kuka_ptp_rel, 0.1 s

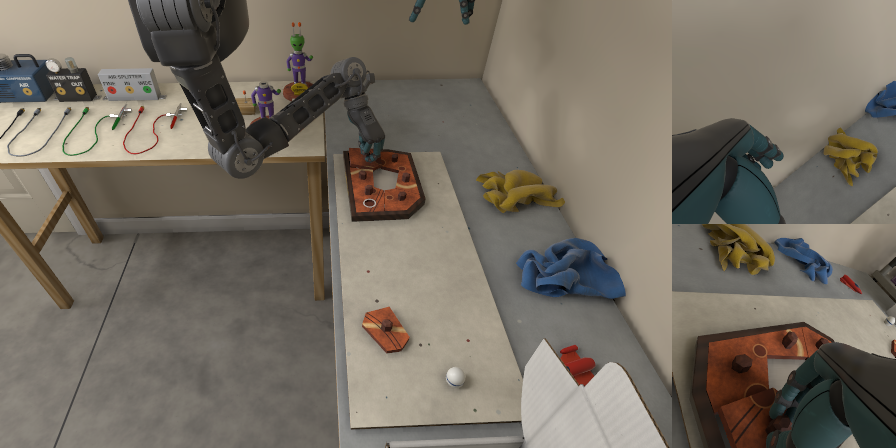R joints 4 -1 -44 104 -29 -108 83, 391 -30 58, -10 8 -99, 65 -75 -13, 11, tips 15 31 124, 23 56 125, 6 59 125, -10 43 56. L joints 89 23 -74 105 57 -97 75, 532 3 412, 0 0 -100, -100 0 0, 96, tips 15 12 123, 21 -106 124, 4 -106 125, -13 -107 122. Torso joints 594. Base. Camera 362 -1014 762, -4 71 -71, 100 6 0

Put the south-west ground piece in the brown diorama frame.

R: PTP_REL {A1 0.01, A2 0.16, A3 -1.04, A4 -0.67, A5 -1.43, A6 0.44, A7 0.96}
R: GRIP(0.0)
